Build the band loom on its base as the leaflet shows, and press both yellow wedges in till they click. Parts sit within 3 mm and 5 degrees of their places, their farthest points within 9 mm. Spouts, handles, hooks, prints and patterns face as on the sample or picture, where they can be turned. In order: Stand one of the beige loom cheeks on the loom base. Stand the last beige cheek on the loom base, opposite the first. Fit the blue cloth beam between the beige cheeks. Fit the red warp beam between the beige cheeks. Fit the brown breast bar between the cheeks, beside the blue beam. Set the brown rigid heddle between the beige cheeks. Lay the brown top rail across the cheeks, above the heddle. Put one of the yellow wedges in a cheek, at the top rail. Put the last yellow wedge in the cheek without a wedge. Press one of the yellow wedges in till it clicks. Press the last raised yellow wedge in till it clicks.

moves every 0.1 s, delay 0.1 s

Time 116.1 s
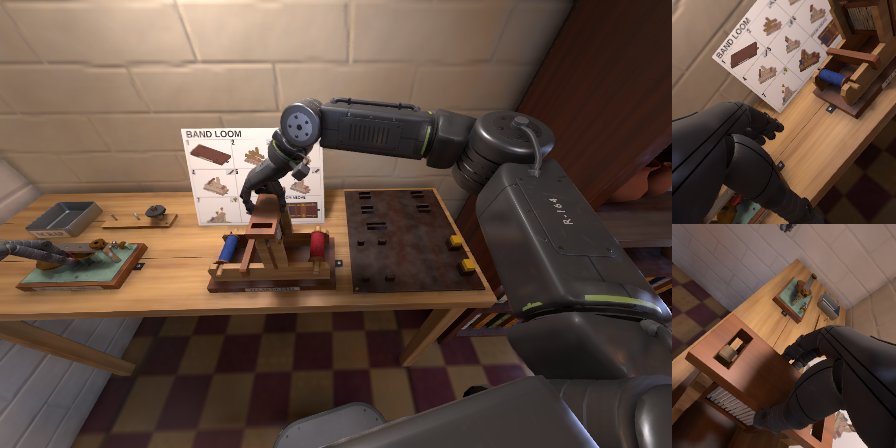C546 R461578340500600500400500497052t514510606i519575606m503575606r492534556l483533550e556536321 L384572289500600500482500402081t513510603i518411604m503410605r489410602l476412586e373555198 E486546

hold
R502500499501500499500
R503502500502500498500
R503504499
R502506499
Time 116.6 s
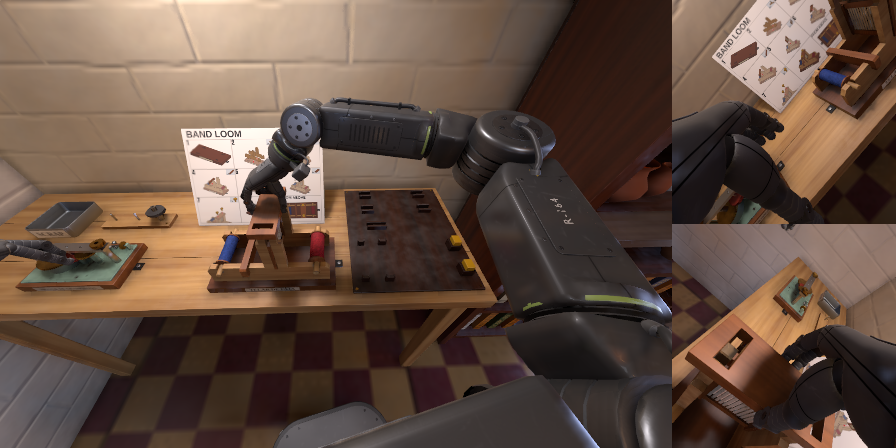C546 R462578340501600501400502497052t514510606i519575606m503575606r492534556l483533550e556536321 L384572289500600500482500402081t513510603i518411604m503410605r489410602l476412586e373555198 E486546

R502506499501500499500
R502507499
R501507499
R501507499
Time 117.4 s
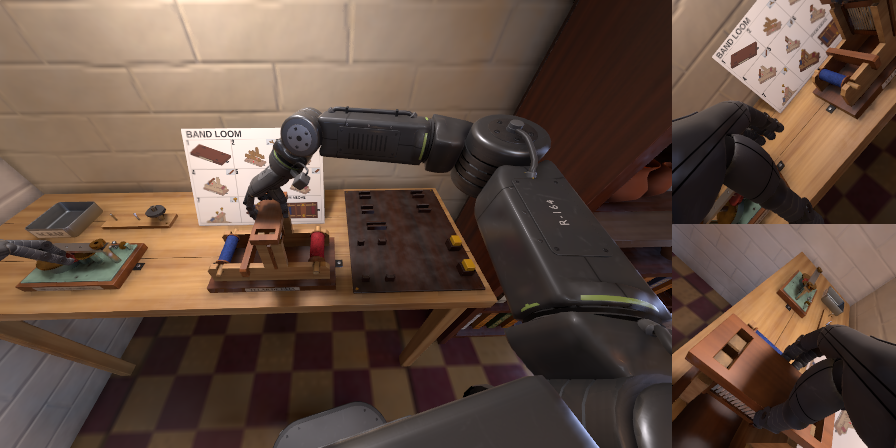C546 R462582340502600502400502497052t514510606i519575606m503575606r492534556l483533550e555538321 L384572289500600500482500402081t513510603i518411604m503410605r489410602l476412586e373555198 E486546

hold
R501503500
R501508500
R501511500
R501512500
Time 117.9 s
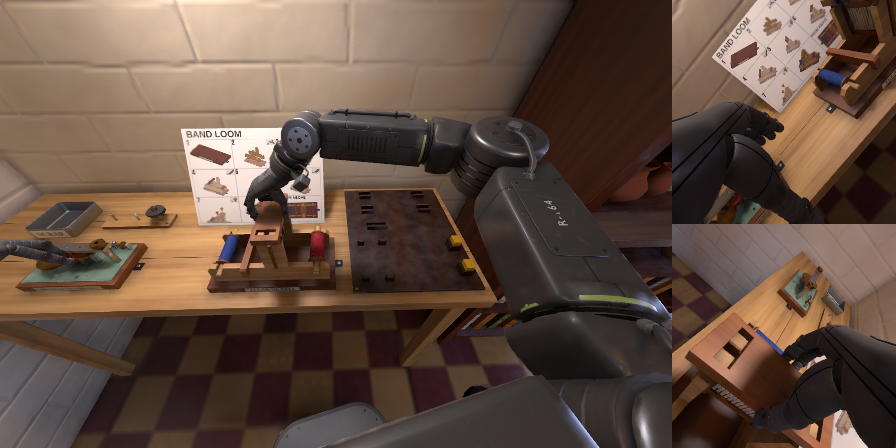C546 R462584340502600502400502497052t514510606i519575606m503575606r492534556l483533550e555539322 L384572289500600500482500402081t513510603i518411604m503410605r489410602l476412586e373555198 E486546

R502508500
hold
R502501499
hold
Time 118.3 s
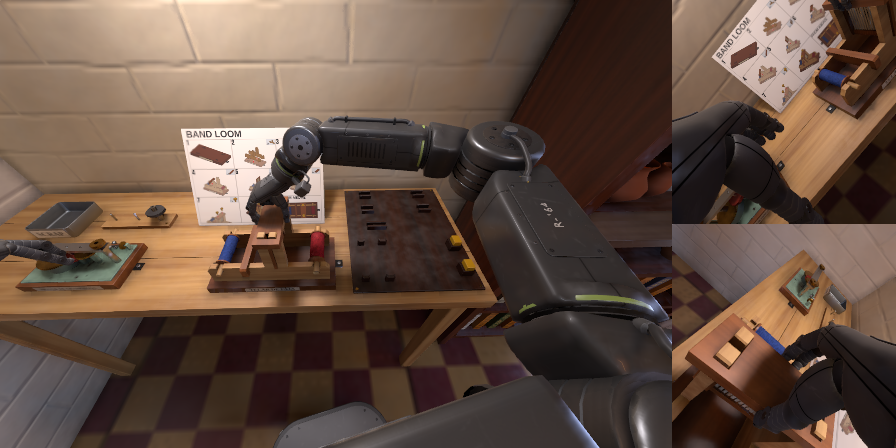C546 R462586340502600502400502497054t514509606i519576606m503576606r492534556l483533550e555540322 L384572289500600500482500402081t513510603i518411604m503410605r489410602l476412586e373555198 E486546

hold
hold
Rt500508500i500496500m500497500
Rt500503500i500498500m500499500
Rt500499500i500501500m500501500
R501499499
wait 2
R503489499501501501500
R507480499501503501500e505487498
R517475499500505501500
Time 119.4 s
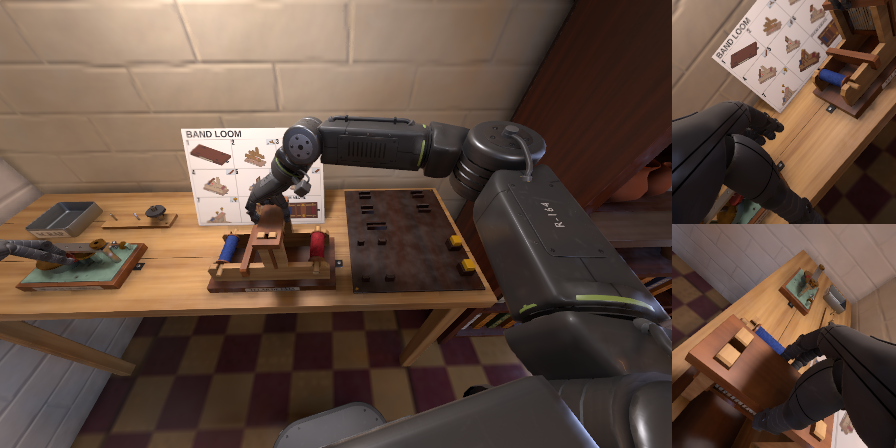C546 R462584340502600502400502498055t514509606i519577606m502577606r492534556l483533550e556539321 L384572289500600500482500402081t513510603i518411604m503410605r489410602l476412586e373555197 E486546

R530478498500508500500t500501500
R546485497500512500500t500499500i500502500m501502500
R559492496500516500500t499495499m502503499
R568499495500520500500t499492499i500503500e563493478
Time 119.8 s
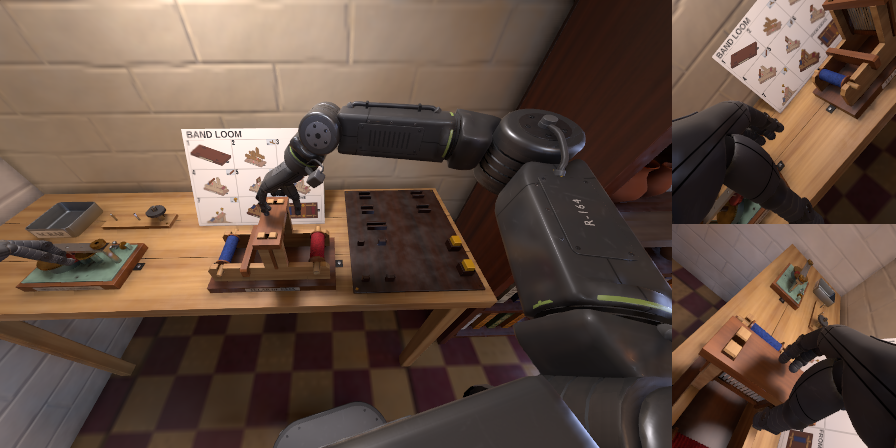C546 R473579340502600503400502509057t514508606i519578606m503578606r492534556l483533550e568535319 L384572289500600500482500402081t513510603i518411604m503410605r489410602l476412586e373555198 E486546

R572505495499523500500t499493499e566498473
R573508495499525500500t499495499e565500468
R572510495499526500500t499497499m501500500e562505465
R570512495500526500500e559509462
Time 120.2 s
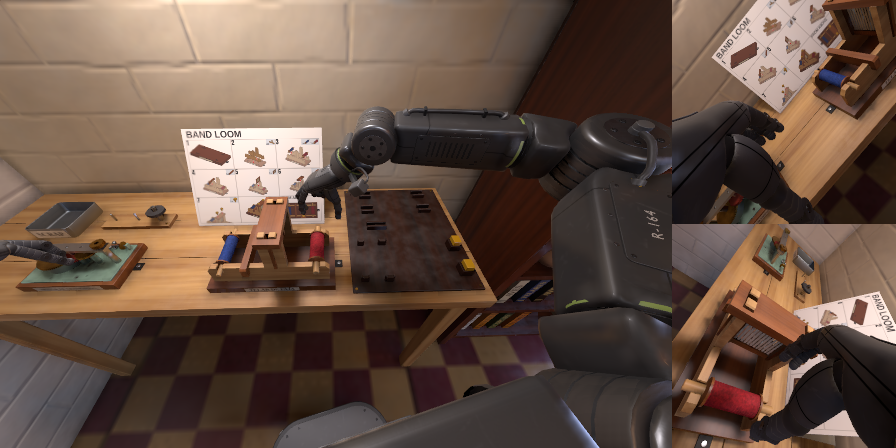C546 R495580339502600502406501534066t513501605i519579606m505579605r492534556l483533550e588534310 L384572289500600500482500402081t513510603i518411604m503410605r489410602l476412586e372555198 E486546

R568513495500526500500e552512461
R566514495500526500500t500499500e549516459
R565515495499526500500e545517457
R564515496500526500500
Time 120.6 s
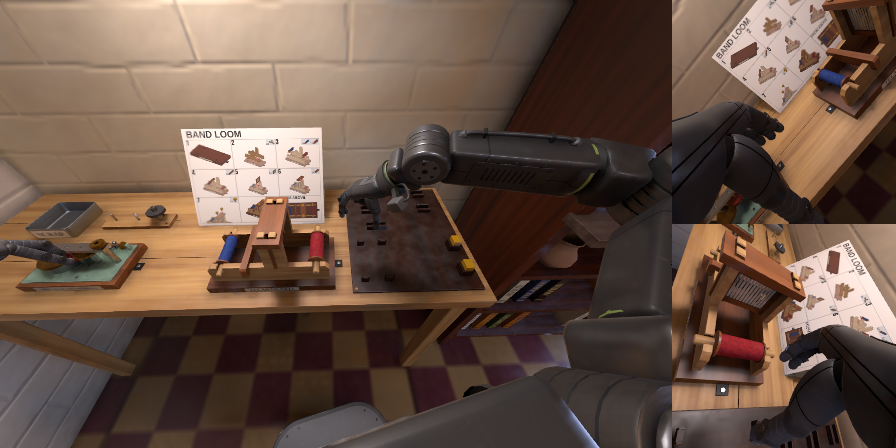C546 R516585338502600501419501559067t512499605i519579606m505579605r492534556l483533550e604539297 L384572289500600500482500402081t513510603i518411604m503410605r489410602l476412586e372555198 E486546

R563515496500526500500
R563516495500526500500
R563517495500526500500
R564518495499526500500
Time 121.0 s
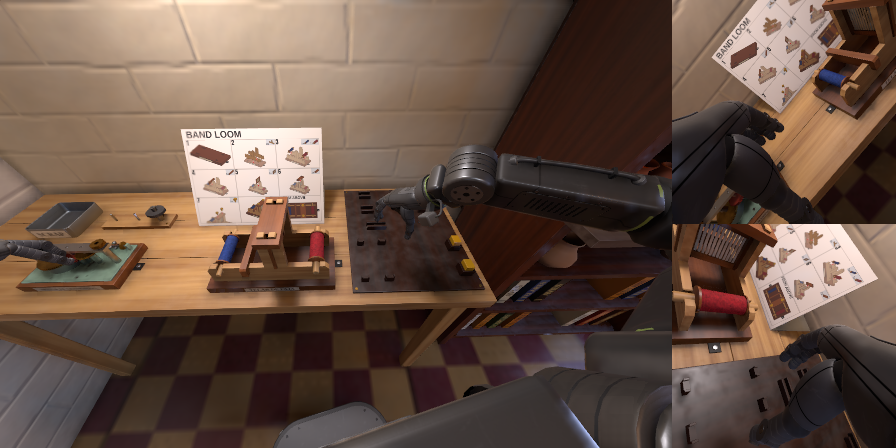C546 R535590337501600501438500579067t512499605i519579606m505579605r492534556l483533550e615545282 L384572289500600500482500402081t513510603i518411604m503410605r489410602l476412586e372555198 E486546

R565519496499526500500
R566520496500526499500
R568522495500526499500
R569524495500526499500e512519447
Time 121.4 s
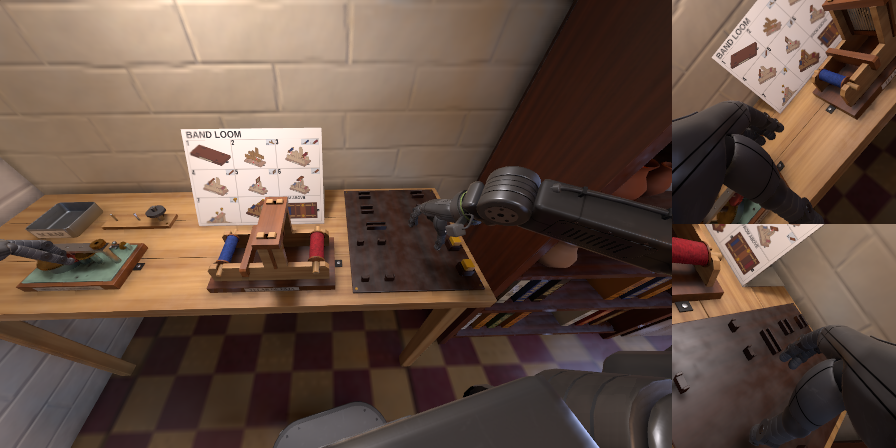C546 R555596336501600500462500593067t512499605i519579606m505579605r492534556l483533550e622551266 L384572289500600500482500402081t513510603i518411604m503410605r489410602l476412586e372555198 E486546

R570526495500525500500e508517450
R567527495500523500500e505514455
R562527496500519500500e503510461
R552526496500515499500e501507471
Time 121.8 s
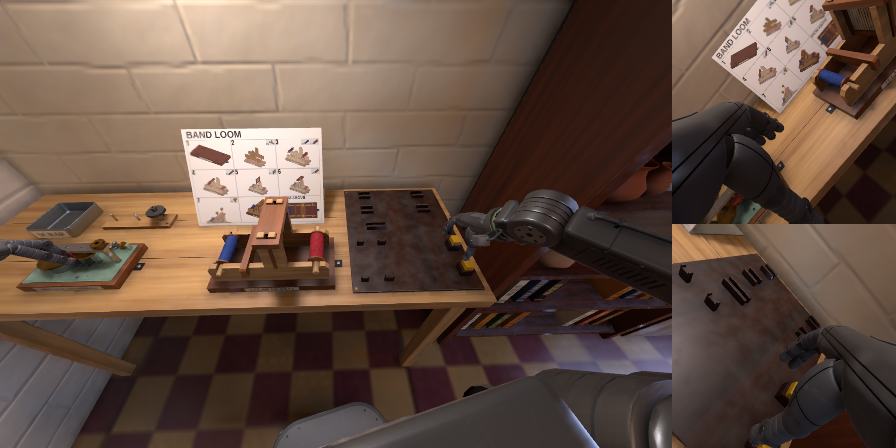C546 R578605335500600500489500599067t512499605i519579606m505579605r492534556l483533550e624556251 L384572289500600500482500402081t513510603i518411604m503410605r489410602l476412586e372555198 E486546

R541523496500511499500
R527517497
hold
hold
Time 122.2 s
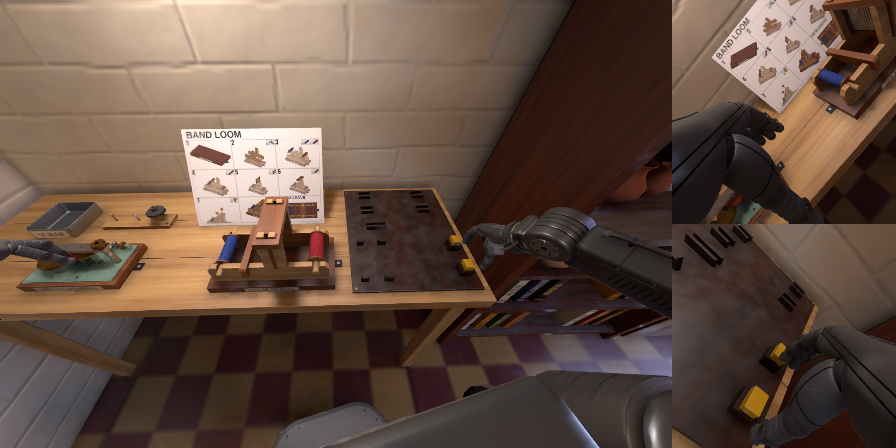C546 R586610334501600499496501600067t512499605i519579606m505579605r492534556l483533550e624557246 L384572289500600500482500402081t513510603i518411604m503410605r489410602l476412586e372555198 E486546

hold
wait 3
R499499499
R498499499
hold
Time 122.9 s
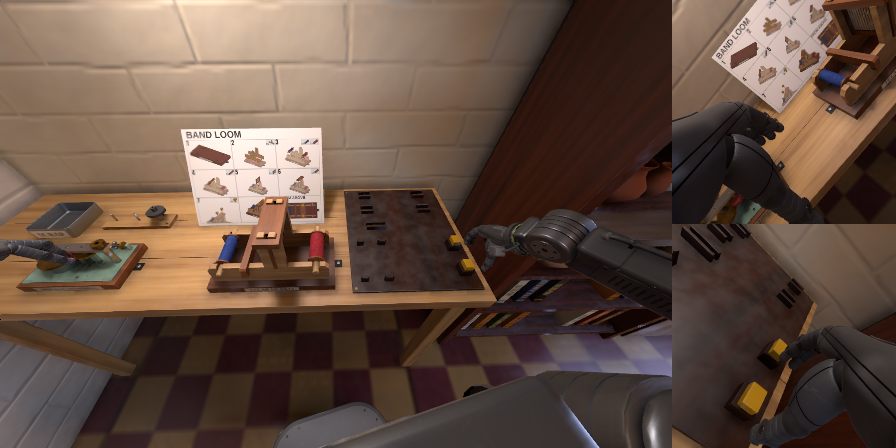C546 R587611334501600499496501600067t512499605i519579606m505579605r492534556l483533550e624557246 L384572289500600500482500402081t513510603i518411604m503410605r489410602l476412586e372555198 E486546

hold
hold
hold
R501507500500500501500t500505500i500496500m500495500
R501515500t500511500i500490500m500489500
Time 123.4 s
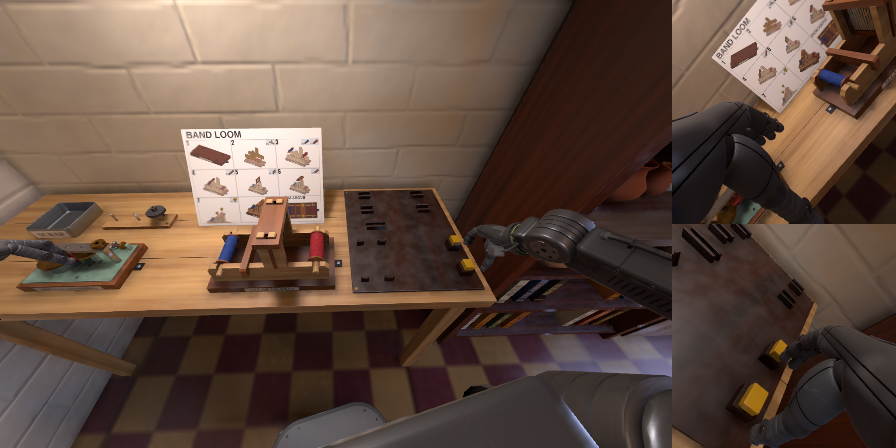C546 R586611334501600499496501600066t513500605i519579606m505578605r492534556l483533550e624557246 L384572289500600500482500402081t513510603i518411604m503410605r489410602l476412586e372555198 E486546

R501523499499501501500t500512500i500490500m500488500
R501527499t500509500i500491500m500495500
R501525499t500503500i500496500m500496500
R500521499i501500500
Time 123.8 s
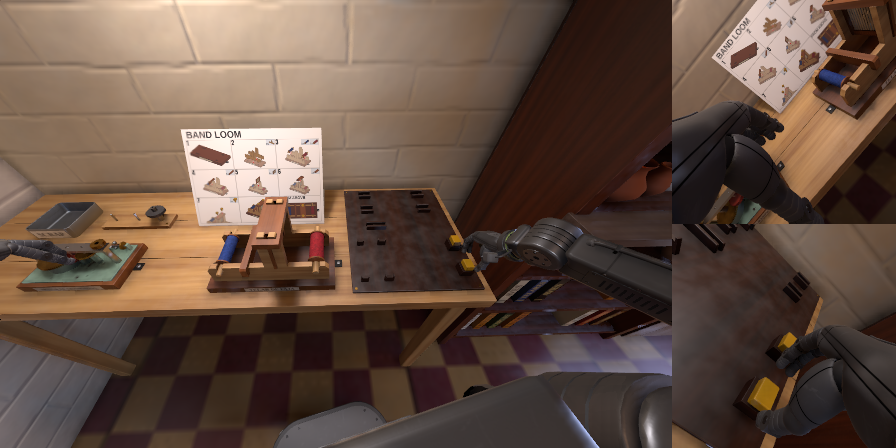C546 R587618334500600498497502600043t513512605i519567606m505568606r492534556l483533550e624556248 L384572289500600500482500402081t513510603i518411604m503410605r489410602l476412586e372555198 E486546

R500514498t500505499i500498499m500495499r500500499l500500499
Rt500499500i500499500m500499500r500499500l499500500
Rt500504500i500496500m500497500r500500499
Rt500499500i500499500m500501500r500500501l500500501
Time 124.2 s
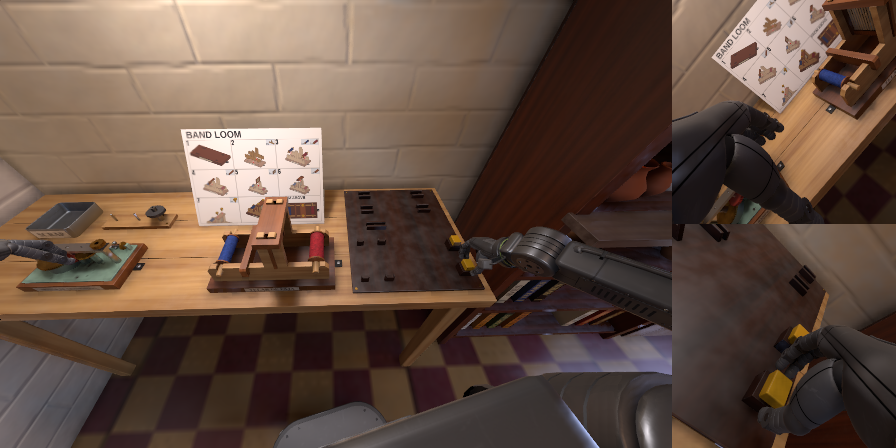C546 R587622334500600498497502600038t513514605i520565606m505564605r492534555l482533550e624556249 L384572289500600500482500402081t513510603i518411604m503410605r489410602l476412586e372555198 E486546

hold
Rt500499500i500501500
Rt501506500i498497500m498497500
Rt500506501i499498501m498497501
Rt500506501i500495500m498495499
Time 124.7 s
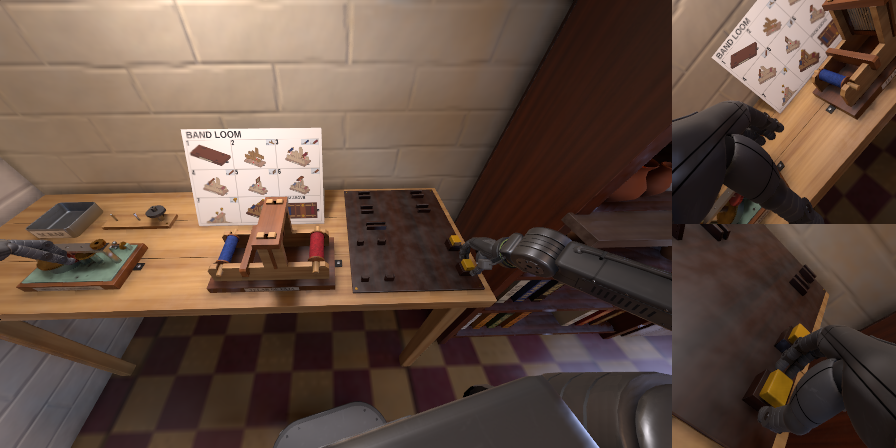C546 R587622334500600498497502600033t513517605i518563606m504563605r492534556l482533550e624556249 L384572289500600500482500402081t513510603i518411604m503410605r489410602l476412586e372555198 E486546

Rt500506500i501494499m499495498r500500499
Rt501508499m500495498
Rt501508499i500495499m500495498
Rt501508499i499495499m500495498
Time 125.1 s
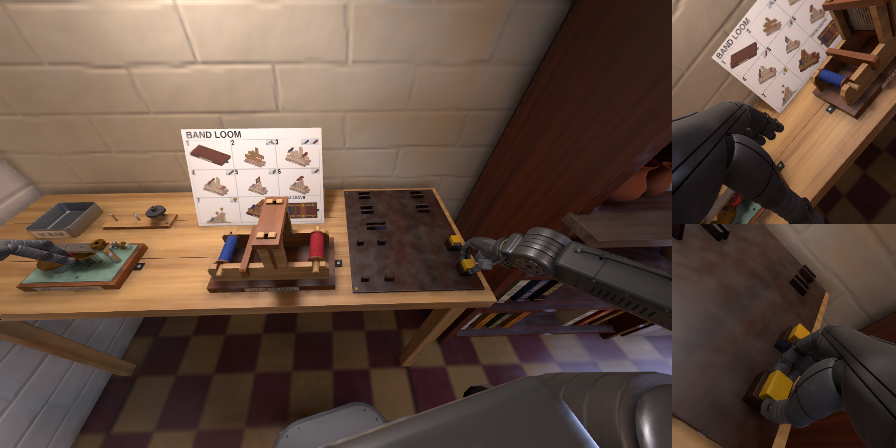C546 R587622334500600498497502600025t513521605i520559605m503559604r492534555l482533550e624556249 L384572289500600500482500402081t513510603i518411604m503410605r489410602l476412586e372555198 E486546

Rt500509499m500495498
Rt499510498
hold
Rt498511498
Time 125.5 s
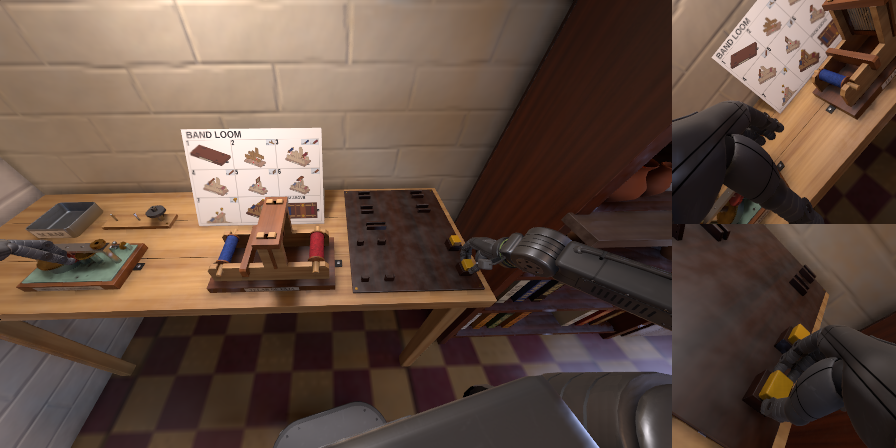C546 R587622334500600498497502600024t513522605i519559605m503558603r492534555l482533550e624556249 L384572289500600500482500402081t513510603i518411604m503410605r489410602l476412586e372555198 E486546

Ri500495499
hold
hold
R500494500
